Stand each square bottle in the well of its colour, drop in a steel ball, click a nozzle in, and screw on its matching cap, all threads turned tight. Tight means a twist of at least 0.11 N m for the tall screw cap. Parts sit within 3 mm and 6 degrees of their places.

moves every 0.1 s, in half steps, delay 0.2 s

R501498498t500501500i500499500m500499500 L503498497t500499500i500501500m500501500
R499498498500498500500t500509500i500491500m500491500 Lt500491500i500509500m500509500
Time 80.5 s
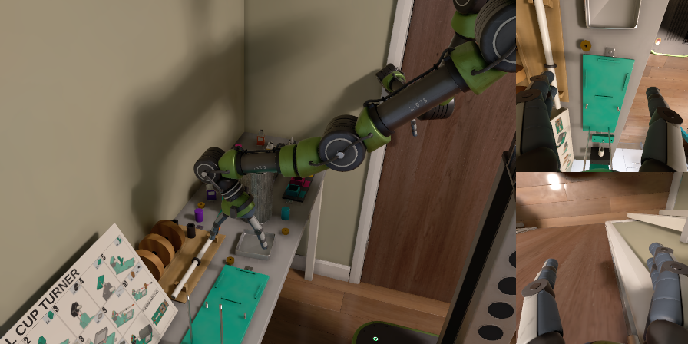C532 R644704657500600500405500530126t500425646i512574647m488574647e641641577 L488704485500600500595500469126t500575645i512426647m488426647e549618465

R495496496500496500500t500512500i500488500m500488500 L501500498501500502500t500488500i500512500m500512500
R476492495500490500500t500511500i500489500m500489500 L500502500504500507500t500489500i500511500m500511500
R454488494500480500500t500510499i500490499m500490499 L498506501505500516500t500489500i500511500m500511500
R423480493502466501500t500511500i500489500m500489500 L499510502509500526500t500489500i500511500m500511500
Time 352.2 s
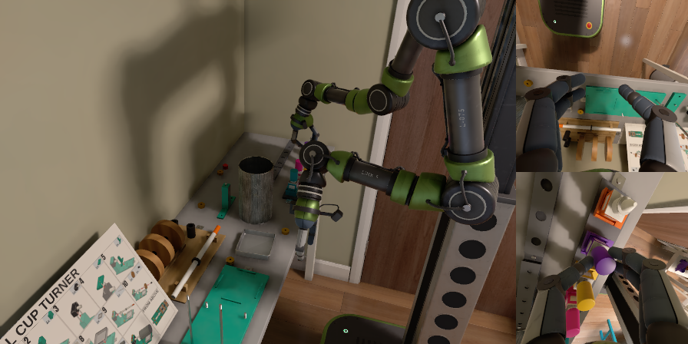C532 R552716644526596504596474511020t500481644i512517646m488519646e604636577 L531692464500600500470500405047t500533645i512469647m488469647e612633439

R502498499502526501500
R502500499502524501500
R502498499500494500500
hold
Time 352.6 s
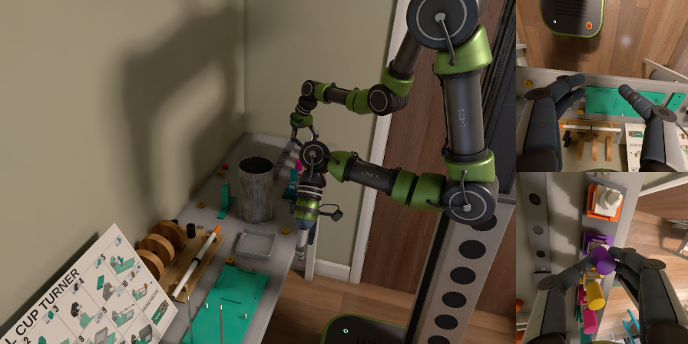C532 R552716645526597499596474493020t500481645i512517646m488519647e605636577 L531692464500600500470500405047t500533645i512469647m488469647e612633439

hold
hold
hold
Rt500509497i500493498m500491497
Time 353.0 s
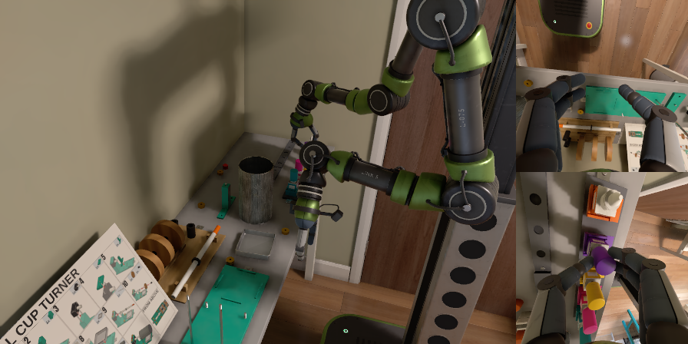C532 R552716645526597500597474498020t500481645i512517646m488519647e604636577 L531692464500600500470500405047t500533645i512469647m488469647e612633439

Rt500501500i500499500m500498500
Rt500499500i500501500m500501500
Rt500498500i500502500m500503500
R501500498t500497500i500503500m500504500
Rt500494500i500508500m500506500
Rt500491500i500510500m500506500
Rt500494501i500508500
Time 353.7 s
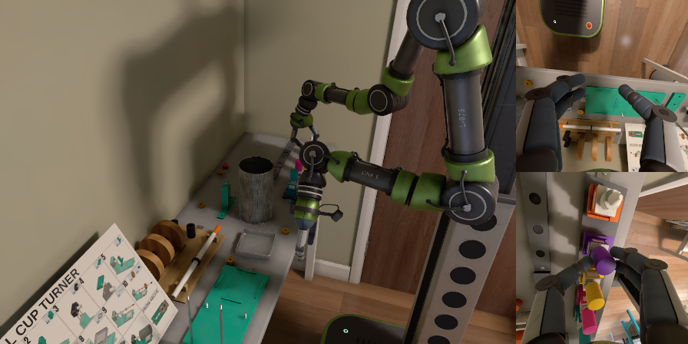C532 R552716644526597500596474498027t500478645i512520647m488523647e604636577 L531692464500600500470500405047t500533645i512469647m488469647e612633439

Ri500504500
Rt500499500
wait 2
R502496499
R502492499
R502482499
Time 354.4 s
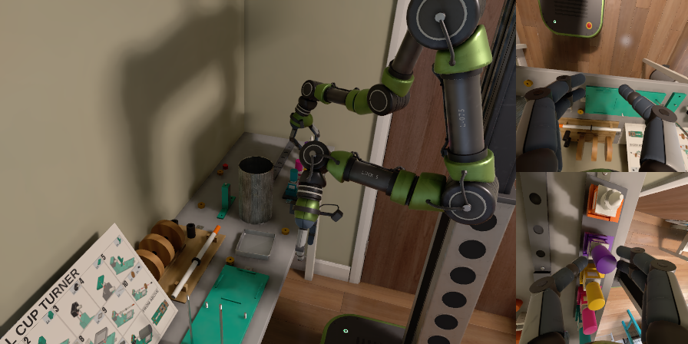C532 R552716645526597500596474498041t500471645i512528647m488528647e604636577 L531692464500600500470500405047t500533645i512469647m488469647e612633439

R502464499
R500452494502494499500
R494452486509478497500
R487462473518458495500
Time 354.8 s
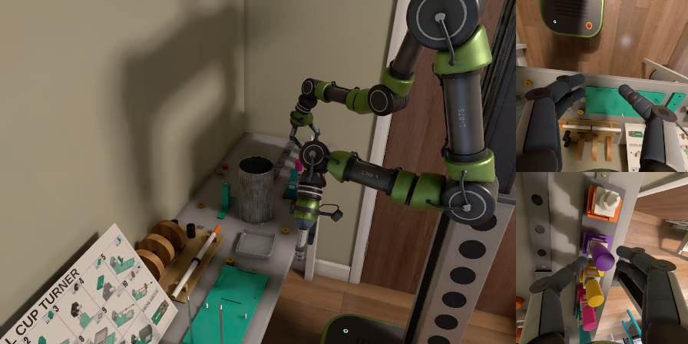C532 R552712645526597501597474498041t500471645i512528647m488528647e605636576 L531692464500600500470500405047t500533645i512469647m488469647e612633439

R481474461528436492500
R475484453534422491500
R470490447536412490500
R470496447538406491500
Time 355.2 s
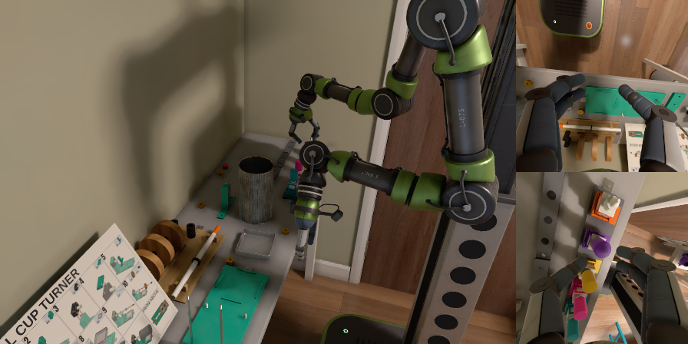C532 R549706641527594519593470520041t500471645i512528647m488528647e609638568 L531692464500600500470500405047t500533645i512469647m488469647e612633439

R470500449536404490500
R469504451536404490500
R466504454535404490500
R465504456535404490500
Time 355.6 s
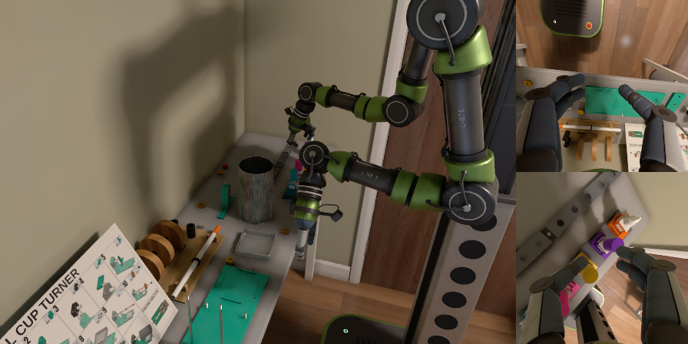C532 R544706634516587547573458553041t500471645i512528647m488528647e614638562 L531692463500600500470500405047t500533645i512469647m488469647e612633439

R464500460535404490500
R463498464536404490500
R461494469536402490500
R463492472536402490500
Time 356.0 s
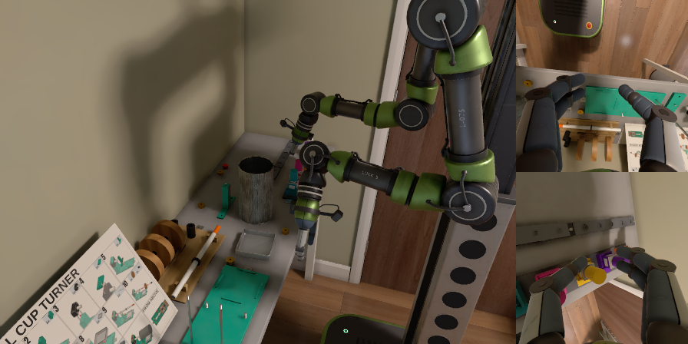C532 R537706626484573567527438574041t500471645i512528647m488528647e623638556 L531692463500600500470500405047t500533645i512469647m488469647e612633439

R461490476536404490500
R463490476537404488500
R465490479540404487500
R468492480540404487500
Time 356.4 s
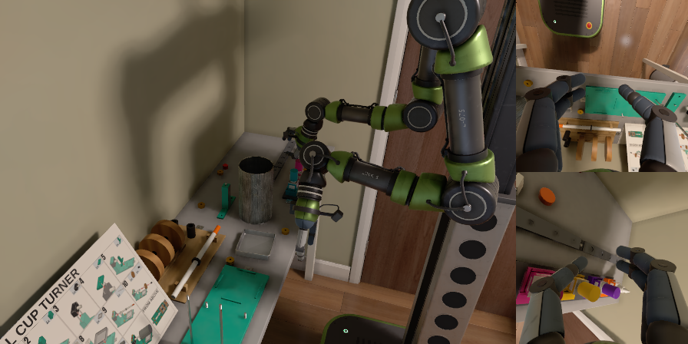C532 R529705621450560562483423561041t500471645i512528647m488528647e626638554 L531692463500600500470500405047t500533645i512469647m488469647e612633439

R471494479540406487500
R473500477540406485500
R474508475539406483500
R477518474536404478500
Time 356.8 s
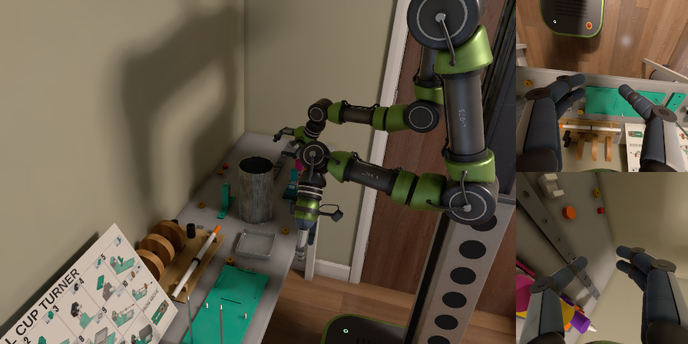C532 R523703618428554543455416529041t500471645i512528647m488528647e626638554 L531692463500600500470500405047t500533645i512469647m488469647e612633439

R475522472533404474500
R478528470532404472500
R476526470531404474500
R476526470533404474500
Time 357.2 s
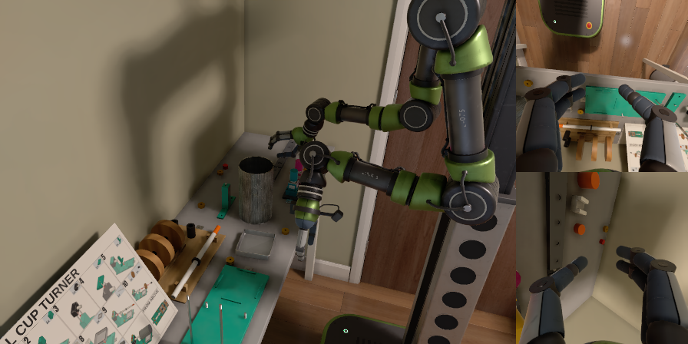C532 R518706612419559507442423475041t500471645i512528647m488528647e621638557 L531692463500600500470500405047t500533645i512469647m488469647e612633439

R472522468532404476500
R468518467532404476500
R464514468534404479500
R460512467534404479500
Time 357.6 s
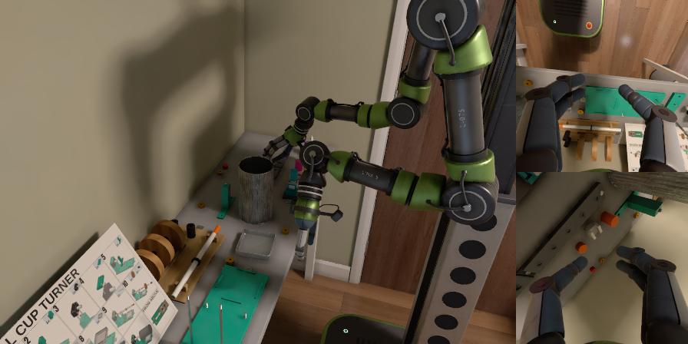C532 R514711607434571477458440432041t500471645i512528647m488528647e612638563 L531692463500600500470500405047t500533645i512469647m488469647e612633439

R456510466536404479500
R452508465536406479500
R448508465537406480500
R446508465537406480500
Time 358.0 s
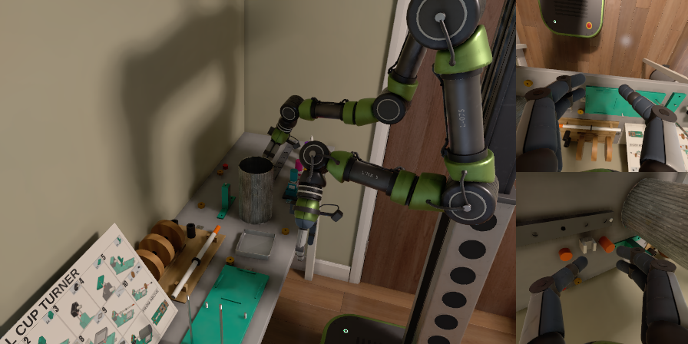C532 R508714601458583463492456410041t500471645i512528647m488528647e604637567 L531692463500600500470500405047t500533645i512469647m488469647e612633439

R444510464537406480500
R443514466537408480500
R445518467537414482500
R452522471532426485500
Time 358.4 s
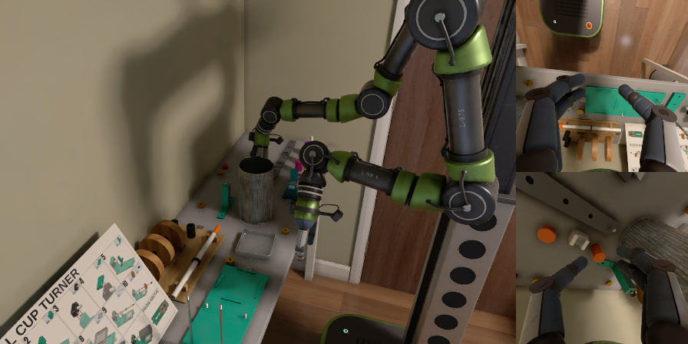C532 R498716595493595470545476414041t500471645i512528647m488528647e586633570 L531692463500600500470500405047t500533645i512469647m488469647e612633439

R467526479524444491500
R479526487516464495500
R492520493
R499512498
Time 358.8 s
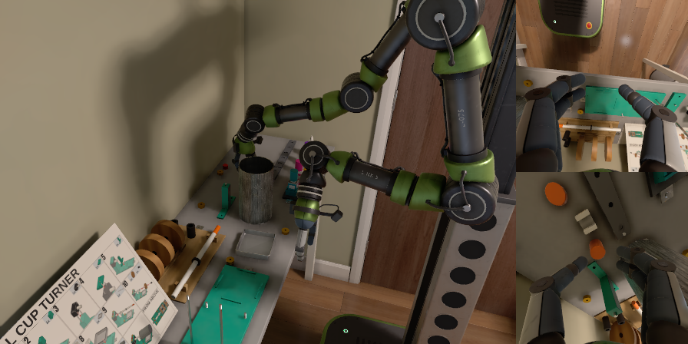C532 R491720591511599488575484436041t500471645i512528647m488528647e575628569 L531692463500600500470500405047t500533645i512469647m488469647e612633439

hold
hold
hold
R501504498500500500500
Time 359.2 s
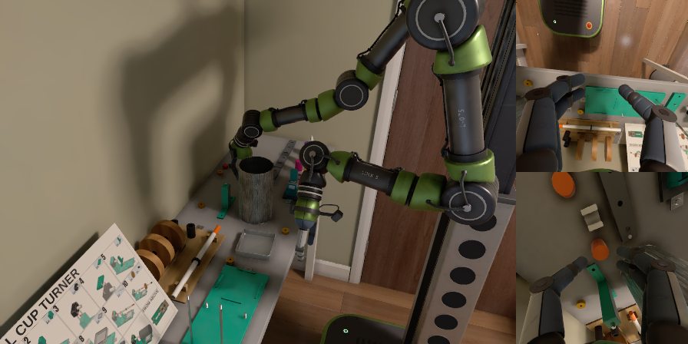C532 R490723591512599491578485439041t500471645i512528647m488528647e573627569 L531692463500600500470500405047t500533645i512469647m488469647e612633439

R502510499
R502524499
R504538499
R502540501
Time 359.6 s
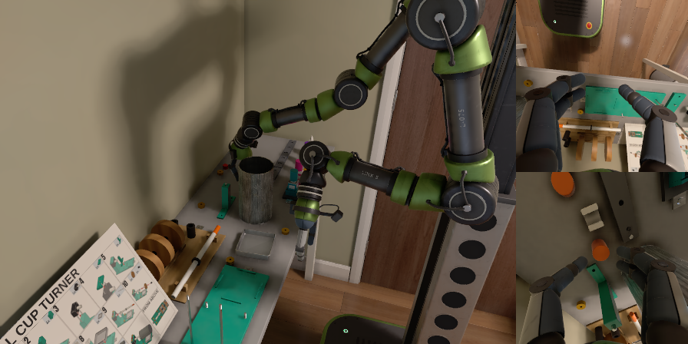C532 R490725590512599491578485439041t500471645i512528647m488528647e572626569 L531692463500600500470500405047t500533645i512469647m488469647e612633439

R502534499
R502522499
R504514499
R502504501499498502500
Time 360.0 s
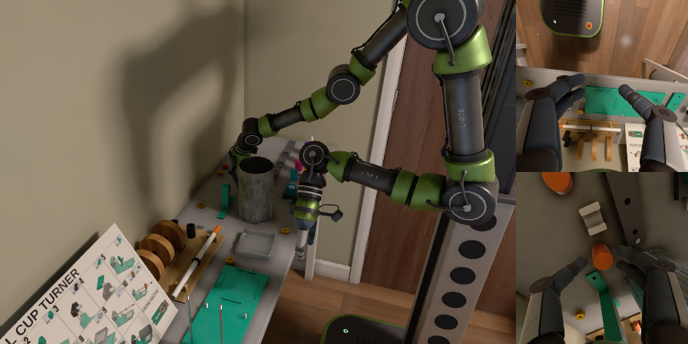C532 R490731590512599491578485439041t500471645i512528647m488528647e567623570 L531692463500600500470500405047t500533645i512469647m488469647e612633439

hold
hold
R502498499500500500500
hold
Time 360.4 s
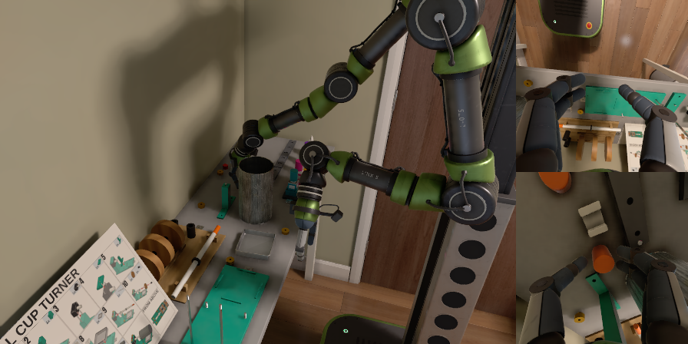C532 R490732590512599491578485440041t500471645i512528647m488528647e565622571 L531692463500600500470500405047t500533645i512469647m488469647e612633439

hold
Rt500504500i500495500m500494500
hold
Rt500504500i500495500m500494500
Rt500504500i500495500m500494500
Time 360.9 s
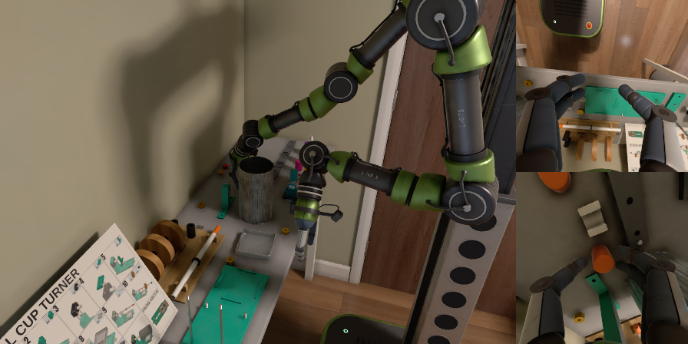C532 R490732590512599491578485440037t500472645i512526647m488526647e565622571 L531692463500600500470500405047t500533645i512469647m488469647e612633439

Rt500504500i500495500m500494500
Rt500504500i500495500m500494500
Rt500504500i500495500m500494499
Rt500499500i500495500m500499499
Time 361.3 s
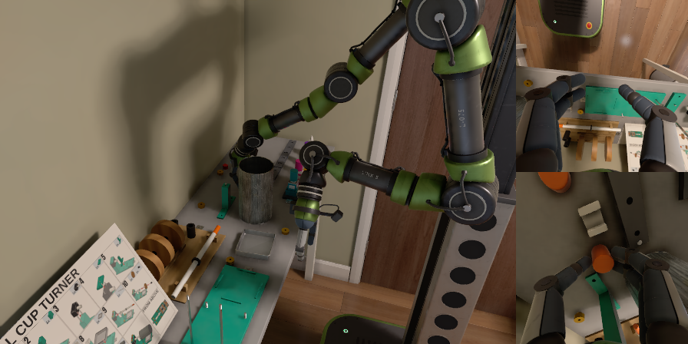C532 R490732590512599491578485440025t500477645i512520647m488518647e565622571 L531692463500600500470500405047t500533645i512469647m488469647e612633439

Rt500501500i500499500m500498499
R504494501t500505499i500497499m500495499
R502488501t500510497i500495498m500492498
R502478501m500493498
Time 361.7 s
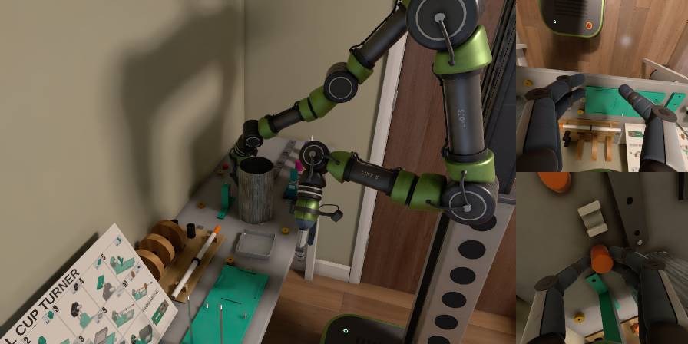C532 R490732590512599491578485440024t500477646i512518647m488517647e565622571 L531692463500600500470500405047t500533645i512469647m488469647e612633439

R504462499498502499500t500509497i500494498m500493498
R508446500498506499500i500493498
R524434511496510501500m500492498
R541428529498514501500
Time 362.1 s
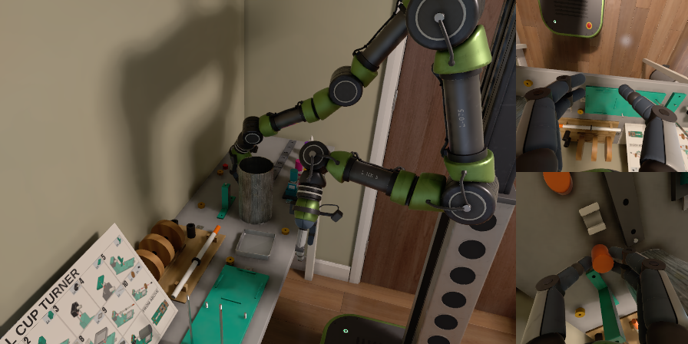C532 R490728591512599490578485439021t500479645i512518647m488516647e569624570 L531692463500600500470500405047t500533645i512469647m488469647e612633439

R569432556498516501500t500510497i500492497m500491497
R588438581500520500500t500511497i500491497
R601448600502524501500t500512496m500490496
R607456610502526499500
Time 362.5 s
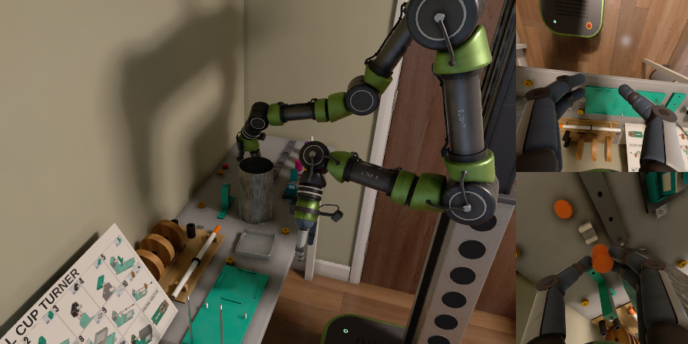C532 R499715598510599488572485432021t500479645i512517646m488516647e586633569 L531692463500600500470500405047t500533645i512469647m488469647e612633439

R607462616502526499500
R607466616502526499500
R607468616502526499500
R608470619504528499500
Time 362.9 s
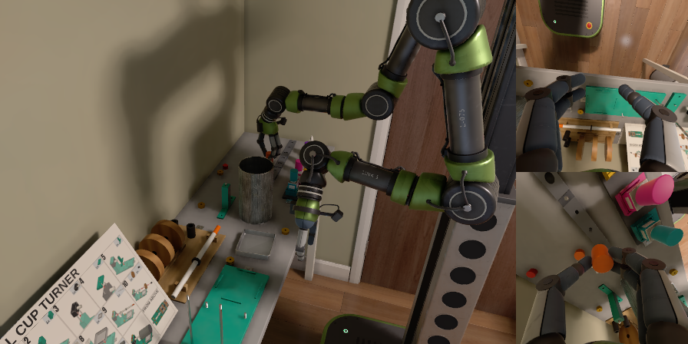C532 R515709615508599488562485423020t500479645i512517646m488515647e596636570 L531692463500600500470500405047t500533645i512469647m488469647e612633439

R608470619504528499500
R608472619504528499500
R609476617502526499500
R607480614502526499500
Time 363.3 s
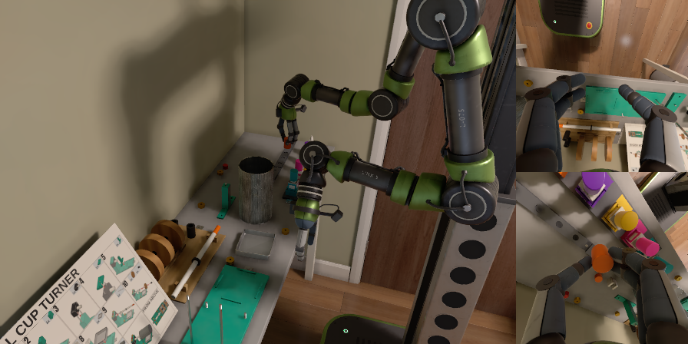C532 R535703638506599488547487413020t500479645i512517646m488515647e604637571 L531692463500600500470500405047t500533645i512469647m488469647e612633439

R602488606502524499500
R592498595502522499500
R571514570502516499500
R549522546502510501500
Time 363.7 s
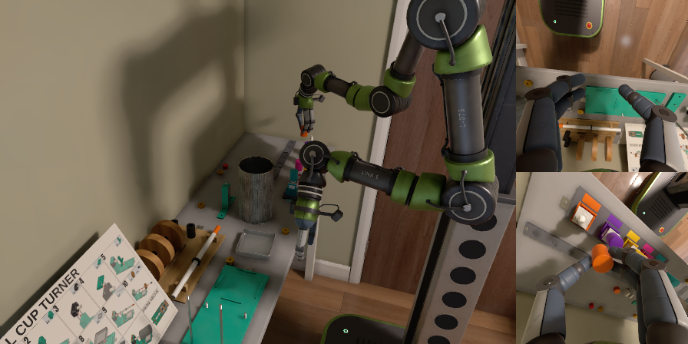C532 R553701656504599488534487407020t500479645i512517646m488515647e606636576 L531692464500600500470500405047t500533645i512469647m488469647e612633439

R527524523
R512516508
R504508501
hold
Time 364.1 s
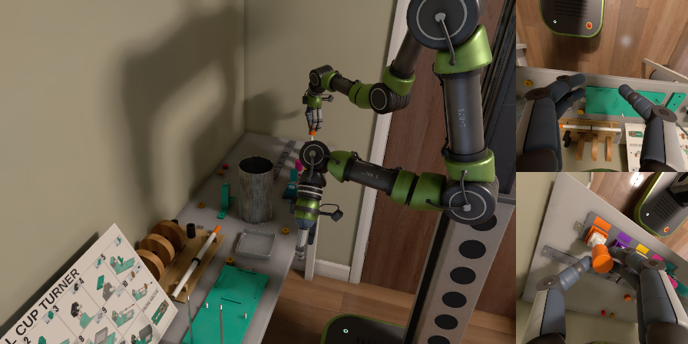C532 R559705663503599488530488405020t500479645i512517646m488515647e606636579 L531692464500600500470500405047t500533645i512469647m488469647e612633439

hold
hold
R499502498499500498500
R499506498
R497514497499500498500
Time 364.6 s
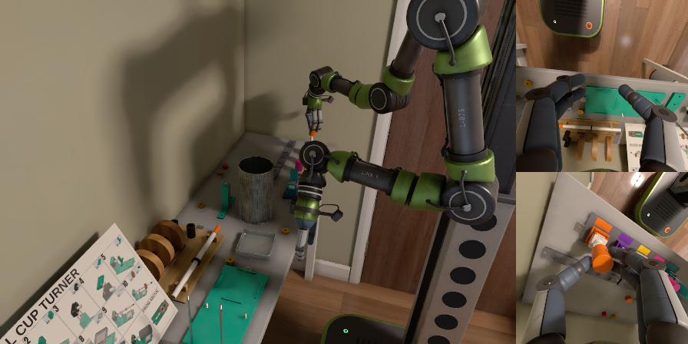C532 R559706663504599488530488405020t500479645i512517646m488515647e606636579 L531692464500600500470500405047t500533645i512469647m488469647e612633439

R499518498499500498500
R499522496
R501522496500502500500
R502518499500510500500
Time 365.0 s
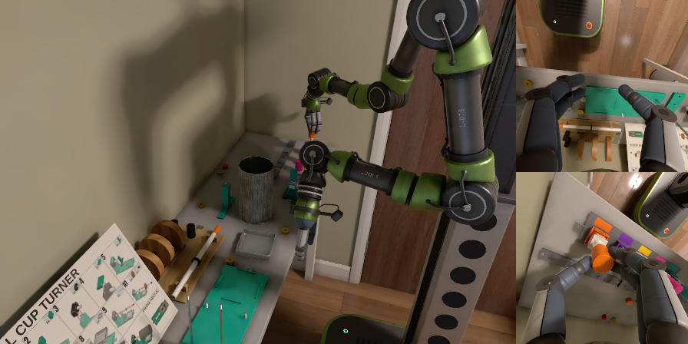C532 R558709663505599487529486405020t500479645i512517646m488515647e605635580 L531692464500600500470500405047t500533645i512469647m488469647e612633439

R502514499500522500500
R502510501500542500500
R502510499500560500500
R502508501502580501500
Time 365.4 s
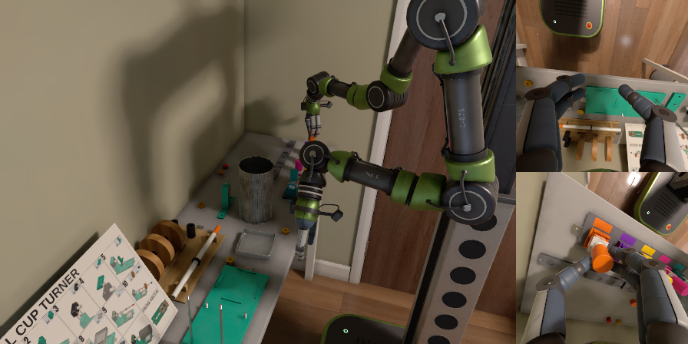C532 R558712662504599486518486403020t500479645i512517646m488515647e604635581 L531692464500600500470500405047t500533645i512469647m488469647e612633439

R504512499500596500500
R504512499500614500500
R504512499501628498500
R504508501501638498500
